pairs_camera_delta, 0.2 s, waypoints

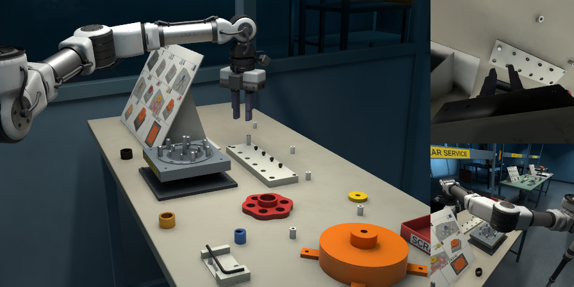R 72 -75 1359, 2 94 33, 84 16 -52, 26. Base. Camera 490, -3 -94 -33

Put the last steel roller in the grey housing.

position x=+15 y=-1 z=+27 rotation rx=+0.5 ry=+0.0 rz=+0.1 | base forward=+0 left=+0 turn_left=+0.0
